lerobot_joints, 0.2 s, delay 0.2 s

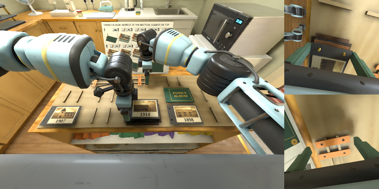R joints 113 0 -88 47 -94 91 -45, 625 -26 52, -1 -2 -100, -100 -2 1, 106. L joints 130 24 -105 117 -83 77 0, 400 62 67, 1 0 -100, 100 0 1, 99. Torso joints 418. Base. Head 0 52. Camera 183 0 438, 62 0 -79, 0 -100 0
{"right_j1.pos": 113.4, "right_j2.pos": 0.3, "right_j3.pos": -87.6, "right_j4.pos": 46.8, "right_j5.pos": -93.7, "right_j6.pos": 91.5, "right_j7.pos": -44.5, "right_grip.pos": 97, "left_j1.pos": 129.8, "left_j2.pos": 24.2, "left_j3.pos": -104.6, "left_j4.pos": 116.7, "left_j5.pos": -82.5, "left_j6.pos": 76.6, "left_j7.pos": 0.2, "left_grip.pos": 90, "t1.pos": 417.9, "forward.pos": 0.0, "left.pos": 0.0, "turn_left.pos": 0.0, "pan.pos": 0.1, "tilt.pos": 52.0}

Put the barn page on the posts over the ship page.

{"right_j1.pos": 111.5, "right_j2.pos": 0.4, "right_j3.pos": -88.3, "right_j4.pos": 47.4, "right_j5.pos": -94.6, "right_j6.pos": 89.7, "right_j7.pos": -43.6, "right_grip.pos": 97, "left_j1.pos": 128.0, "left_j2.pos": 23.9, "left_j3.pos": -105.8, "left_j4.pos": 116.7, "left_j5.pos": -84.9, "left_j6.pos": 75.3, "left_j7.pos": 0.7, "left_grip.pos": 85, "t1.pos": 417.8, "forward.pos": -0.1, "left.pos": 0.1, "turn_left.pos": 0.0, "pan.pos": -0.1, "tilt.pos": 51.9}
